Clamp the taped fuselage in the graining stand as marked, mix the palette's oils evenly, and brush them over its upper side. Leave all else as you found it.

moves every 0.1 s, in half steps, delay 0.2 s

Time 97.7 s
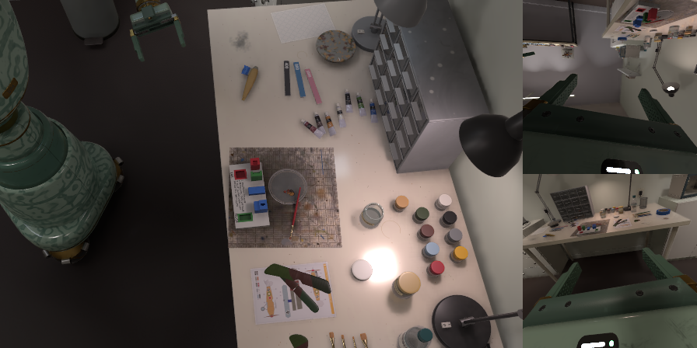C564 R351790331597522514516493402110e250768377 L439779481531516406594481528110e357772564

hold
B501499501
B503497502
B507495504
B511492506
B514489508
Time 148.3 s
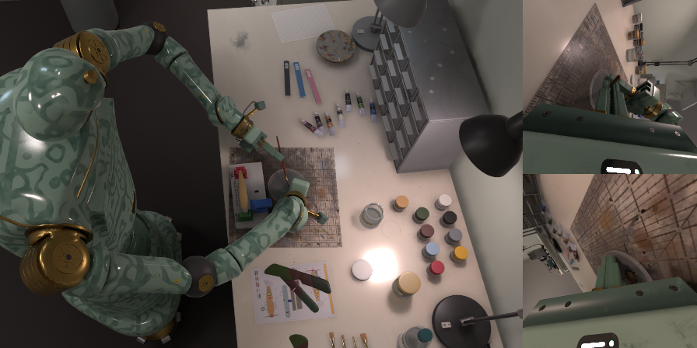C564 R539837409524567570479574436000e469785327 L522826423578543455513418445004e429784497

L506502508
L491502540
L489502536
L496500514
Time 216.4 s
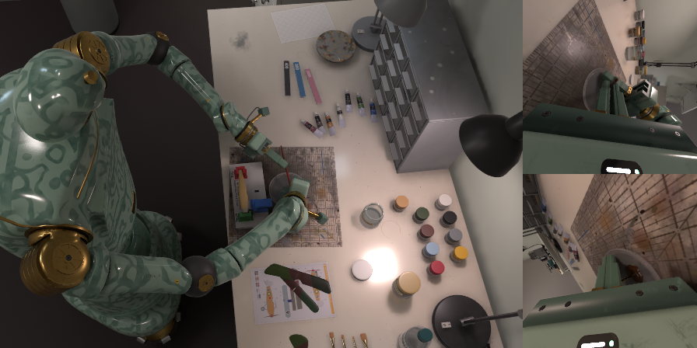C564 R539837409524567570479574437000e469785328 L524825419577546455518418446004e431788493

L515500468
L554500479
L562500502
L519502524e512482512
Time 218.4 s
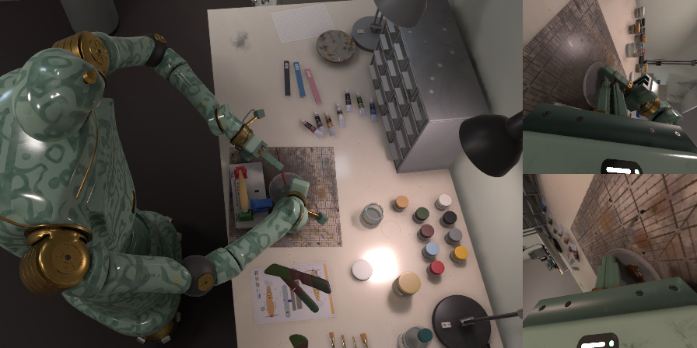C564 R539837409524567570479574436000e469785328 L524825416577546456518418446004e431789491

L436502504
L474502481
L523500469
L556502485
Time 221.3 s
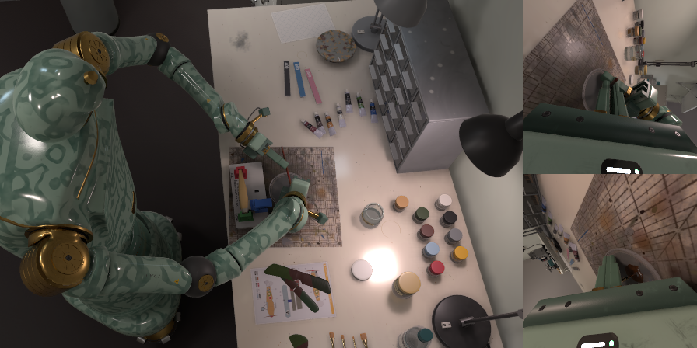C564 R539837409524567570479574437000e469785327 L526825419577545455517418445004e431789492

L479500462
L515502446
L543502459
L532502509e526486499
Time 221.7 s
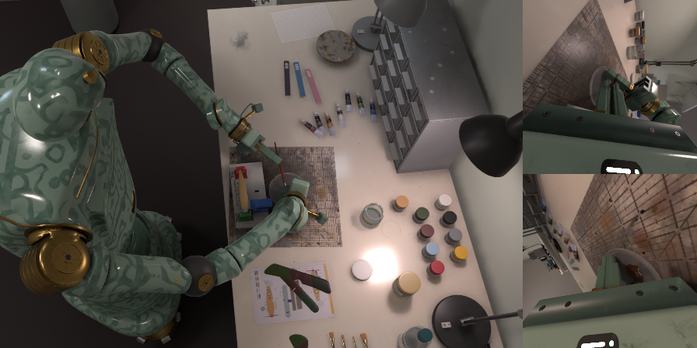C564 R539837409524567570479574436000e469785327 L521825419577546456517418445004e427788494

L501502554e493468536
L465502551
L444502515
L467502467
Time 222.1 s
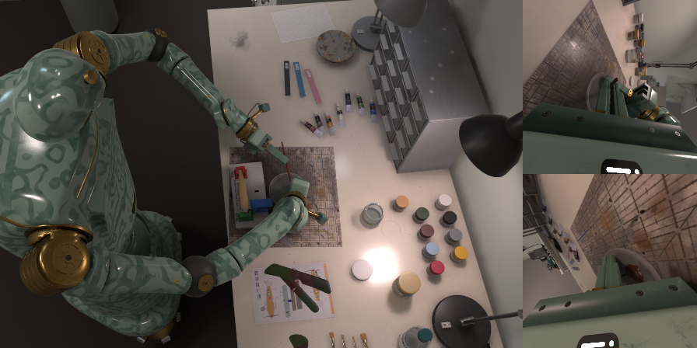C564 R539837409524567570479574436000e469785327 L524825423577545456517418445004e430787494

L505502438
L535502457
L544502503
L515502546
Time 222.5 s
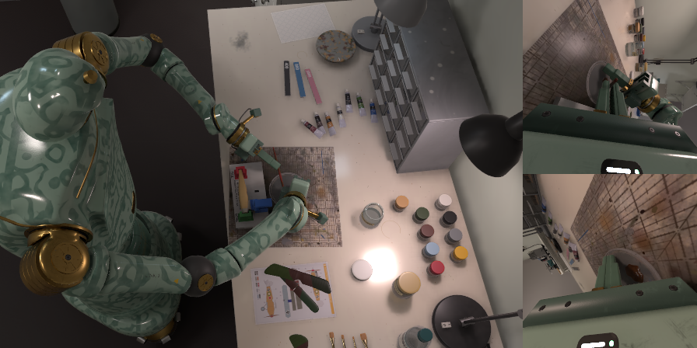C564 R539837409524567570479574437000e469785327 L520825415577545456517418445004e427790492

L480502563e471468545
L463502525e469488527
L469502477
L511502448
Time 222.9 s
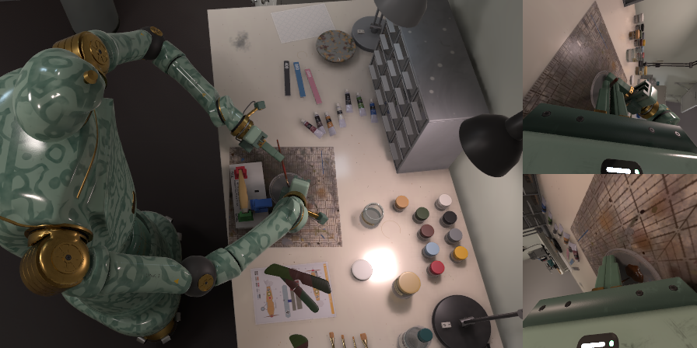C564 R539837409524567570479574436000e469785328 L521825424577545456517418445004e427787495

L547502451
L544502497
L517502544
L485502556
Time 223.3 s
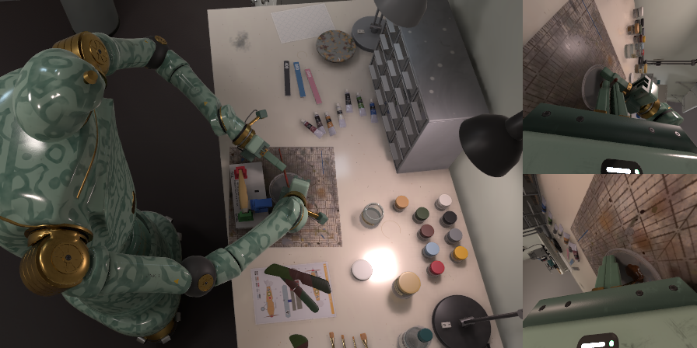C564 R539837409524567570479574437000e469785327 L525825415577545455517418445004e430790490

L465502537
L474502487
L497502444e515524470
L525500449e535516465
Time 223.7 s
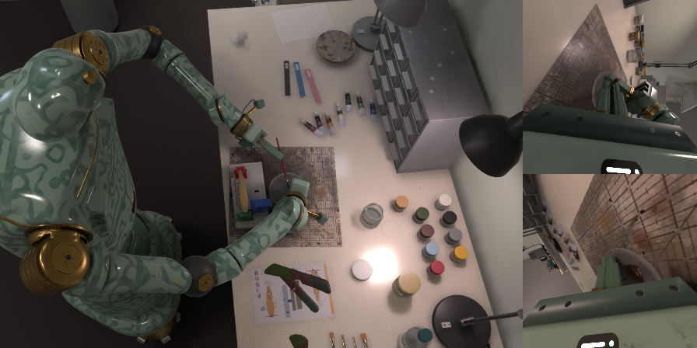C564 R539837409524567570479574436000e469785327 L521825424578545456516418445004e426787496

L540500483e534500479
L517502532e504482516
L481502560e473474543
L457502535e459490531
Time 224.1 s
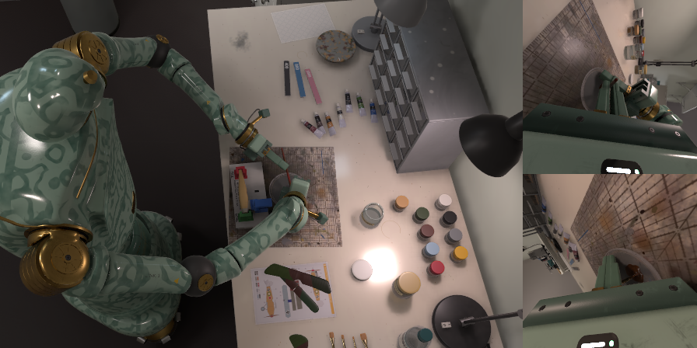C564 R539837409524567570479574437000e469785328 L526825417577546455517418445004e431789490

L452502489e466512505
L485502450e501526474
L525502439
L544502479
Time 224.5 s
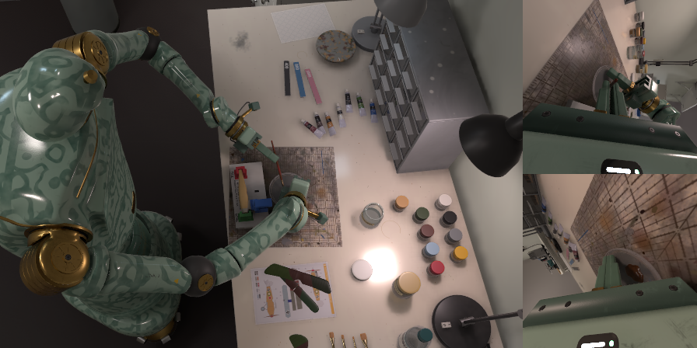C564 R539837409524567570479574436000e469785327 L518825421578545456517418445004e425788496

L535502531
L497502556
L465502549
L468502501
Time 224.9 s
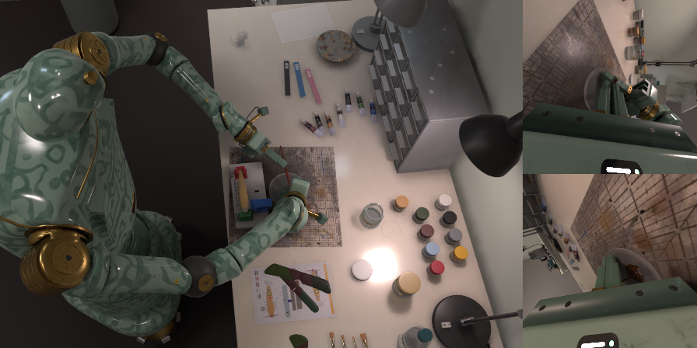C564 R539837409524567570479574437000e469785328 L524825420577545455516418446004e430789492

L491502454
L527502447
L551502471e549502471
L537502521
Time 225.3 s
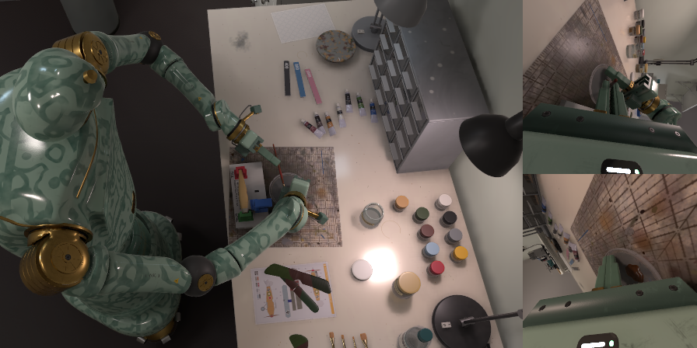C564 R539837409524567570479574436000e469785328 L520825418577545456517418445004e426789494

L505502558
L481502542
L474502507
L482502492
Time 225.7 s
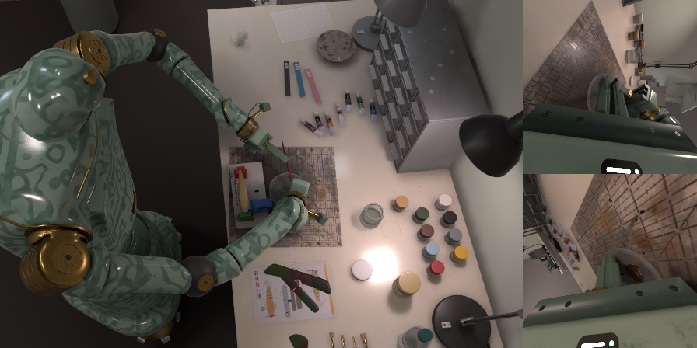C564 R539837409524567570479574436000e469785328 L525825423577545455516418446004e430787494

L492502494
hold
hold
hold
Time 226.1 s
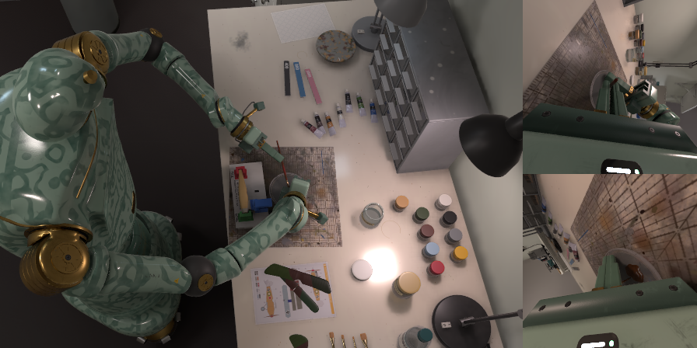C564 R539837409524567570479574436000e469785328 L522825422578545456517418445004e427788495

L476502487
L459502475
L499500476
L550502487
L554502507
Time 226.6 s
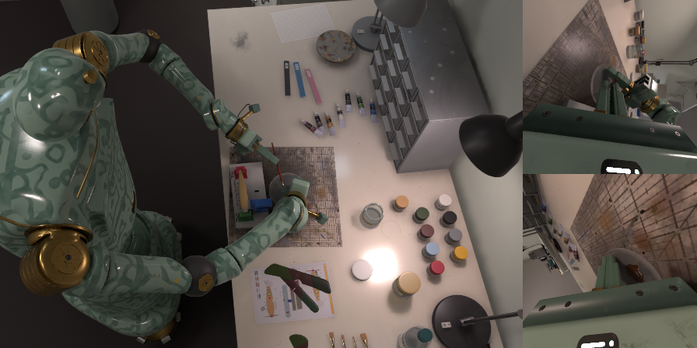C564 R539837409524567570479574436000e469785328 L517825420578545456517418445004e424790494

L525502525
L479502527e479488523
L442502513502500500500e455498525
L452502489e466510507
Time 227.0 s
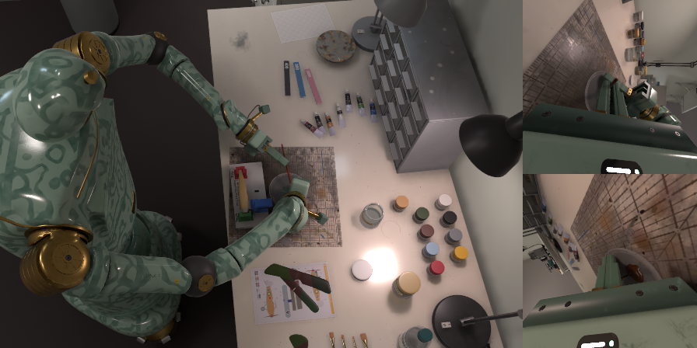C564 R539837409524567570479574437000e469785328 L525825420577545455517418445004e430788493

L485502470e498516486
L531502469e535510475
L564502482e553500473
L548502503e536490489
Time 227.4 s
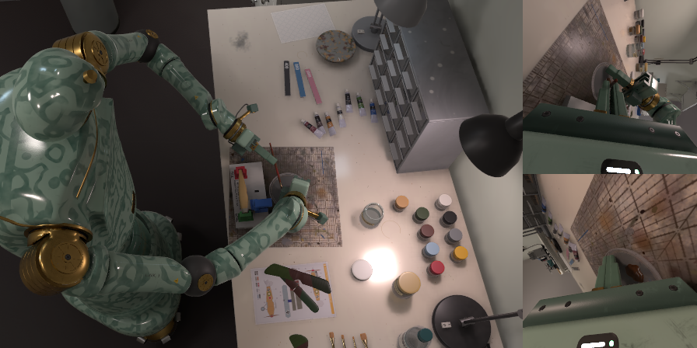C564 R539837409524567570479574436000e469785328 L517825419577545456516418445004e424790494

L510502520e502490510
L464502519e468500519
L440502501e452508515
L462502481e476512499
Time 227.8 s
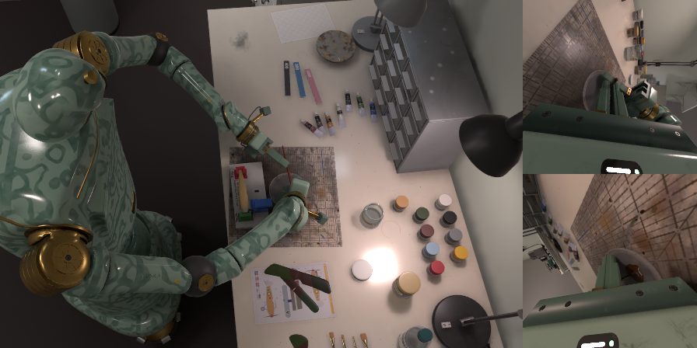C564 R539837409524567570479574437000e469785328 L525825419577545455516418445004e431788492

L503502470e512512482
L544502479e539502477
L560502499e546490485
L531502521e518486506
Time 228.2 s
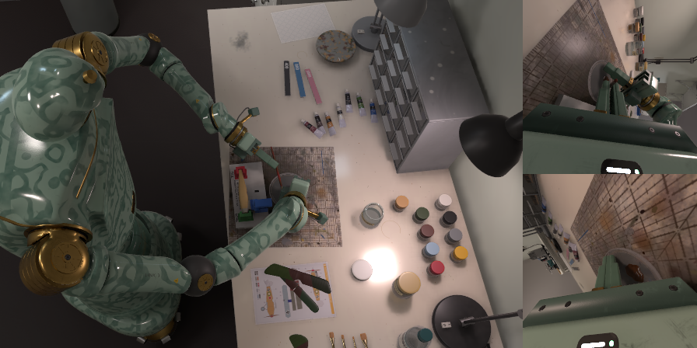C564 R539837409524567570479574436000e469785328 L519825416577545456516418445004e426791492

L487502534e481488526
L451502527e455496527
L438502506e452504519
L474502487e484508498
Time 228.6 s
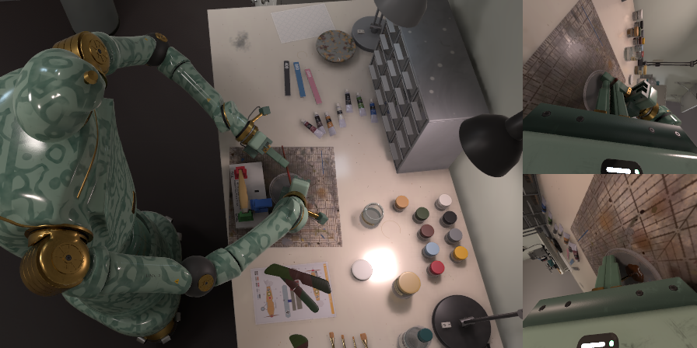C564 R539837409524567570479574437000e469785327 L524825419577545455516418445004e429789493

L521502477e524506483
L550502491e544496485
L552502511e538488493
L515502528e504486512
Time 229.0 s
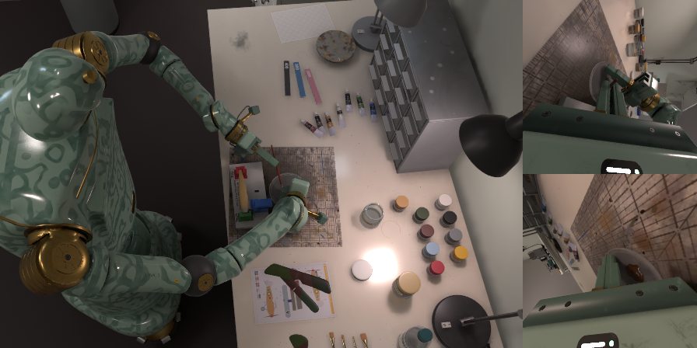C564 R539837409524567570479574436000e469785328 L519825418577545455516418445004e426790493

L471502529e469492523
L446502507e456504517
L450502485e466510505
L493502470e504514486
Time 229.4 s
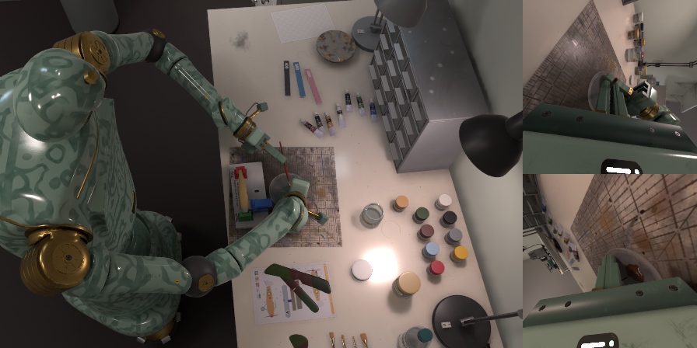C564 R539837409524567570479574437000e469785327 L522825422577545455516418445004e427788494

L541502469e541510471
L558502487e548498479
L542502507e532490493
L496502518e492492512
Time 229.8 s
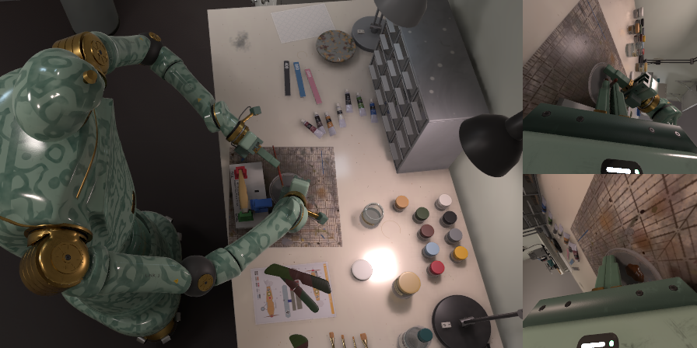C564 R539837409524567570479574436000e469785328 L521825417577545455516418445004e427790492

L458502519e462500521
L448502497e460510511
L465502477e480514494
L511502472e518510480
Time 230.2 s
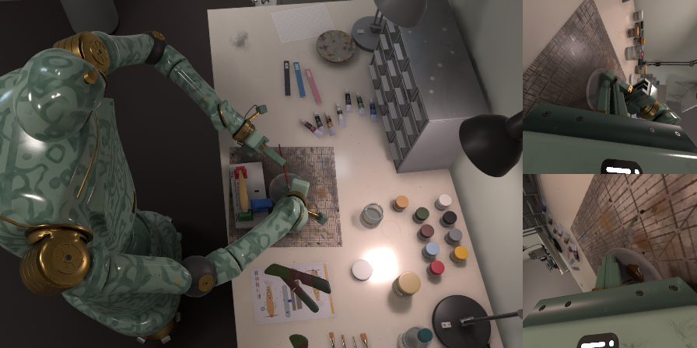C564 R539837409524567570479574437000e469785327 L522825420577545455516418445004e427789493

L552502481e545500475
L554502503e542490489
L527502525e514484510
L477502533e475490525
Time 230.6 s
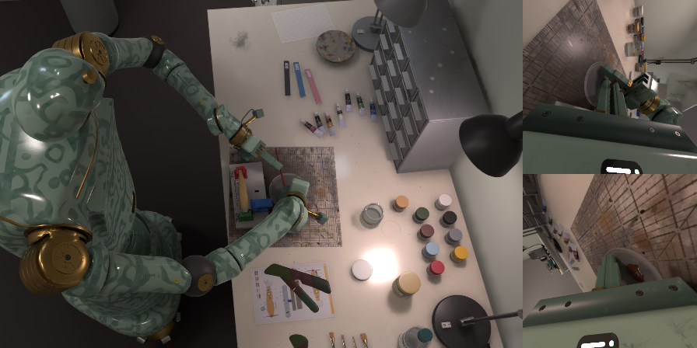C564 R539837409524567570479574436000e469785328 L523825415577545455516418445004e429791490

L441502525e447498529
L446502501e458506513
L480502480e490510494
L528502479e530504483
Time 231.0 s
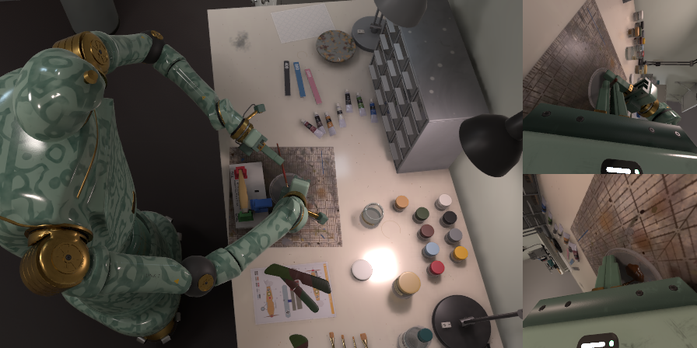C564 R539837409524567570479574436000e469785327 L520825421577545456516418445004e426789494

L560502495e550494483
L544502515e532486499
L509502530e500484516
L475502523e474494519
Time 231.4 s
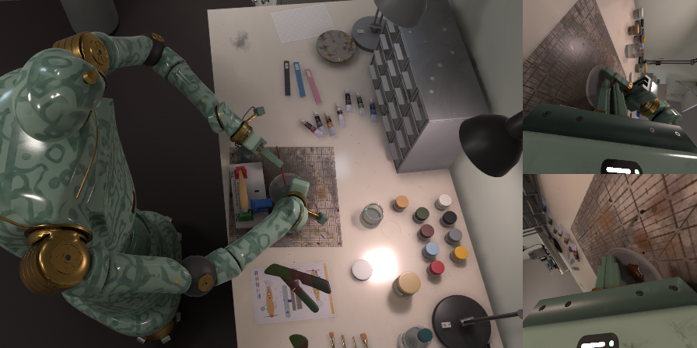C564 R539837409524567570479574436000e469785327 L523825418577545455516418445004e429789492

L456502507e464504513
L470502495e476506505
L490504490e496504498
Le504500498
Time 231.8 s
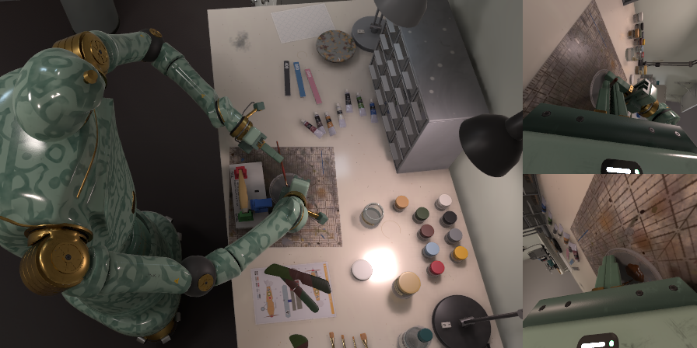C564 R539837409524567570479574436000e469785327 L520825422578545456516418445004e426788495

hold
hold
L519502476502494500500
L537500457502488500500
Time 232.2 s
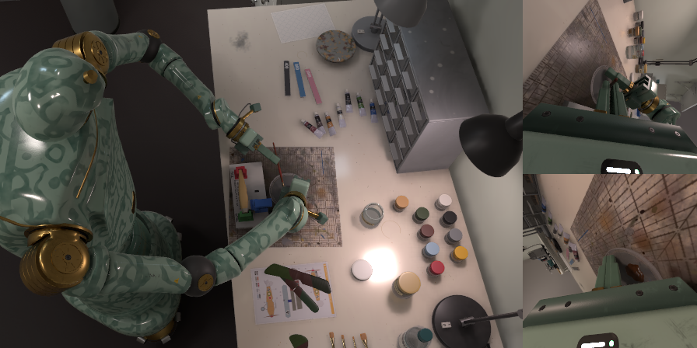C564 R539837409524567570479574436000e469785328 L519825421578545456516418445004e425789494

L535500473500486500500
L520502504500486500500
L499502530500486500500
L481502538502486500500e468504513
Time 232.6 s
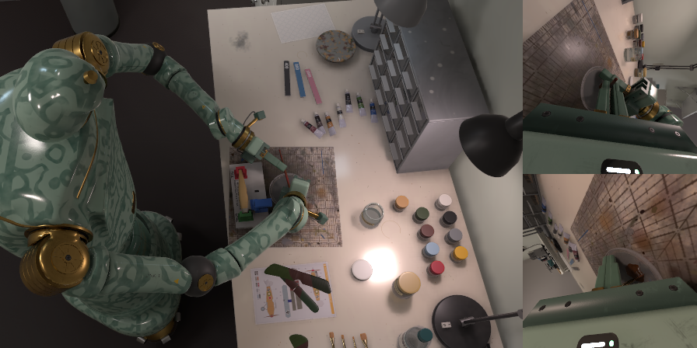C564 R539837409524567570479575437000e469785328 L525825415580545461520418446004e428794487

L469502523502486500500
L466502497502486500500
L485502470
L507500458
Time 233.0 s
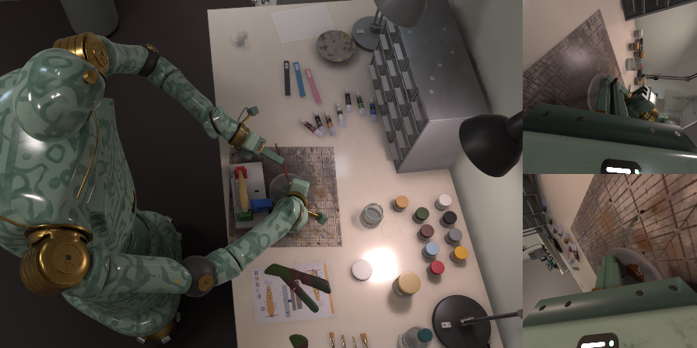C564 R539837409524567570479574436000e469785327 L521825421584544469524418449004e422797487

L523502473500500502500
L526502499
L513502528
L495502542
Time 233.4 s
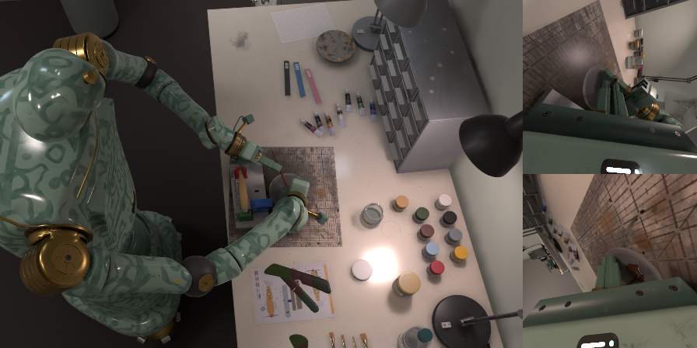C564 R539837409524567570479574437000e469785327 L521825415585545473527418449004e423801480

L479502533e481486530
L474502509e484494514
L487502476
L503502456
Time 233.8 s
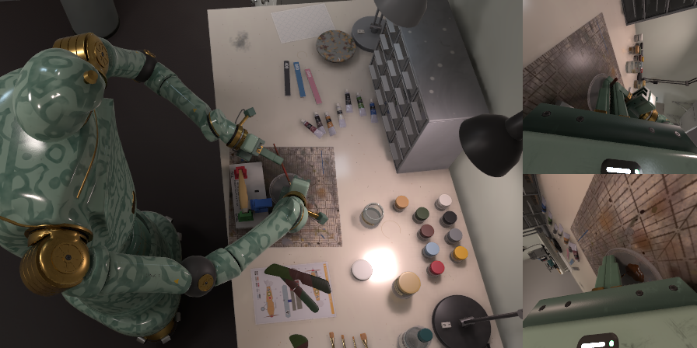C564 R539837409524567570479574436000e469785327 L521825421585544472526418450004e421798485

L521500465
L530500487
L518502516
L501502536
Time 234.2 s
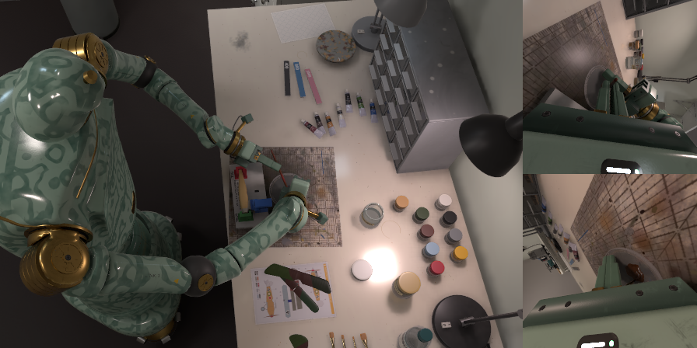C564 R539837409524567570479574437000e469785328 L521825415585545473527418449004e422801480

L485502534
L476502515e482492518
L484502482
L497502460
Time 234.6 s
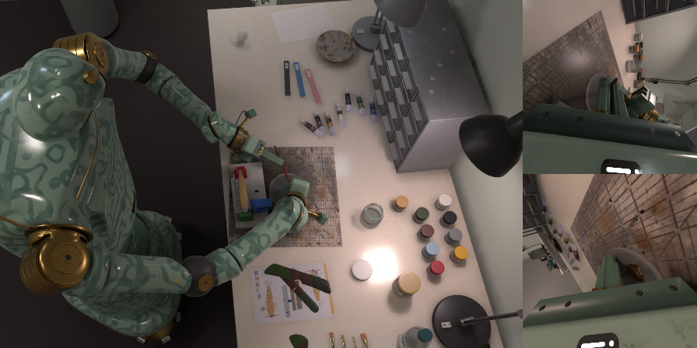C564 R539837409524567570479574436000e469785327 L521825420585544472526418449004e421799484

L517502462
L528502479
L520502510
L505502534
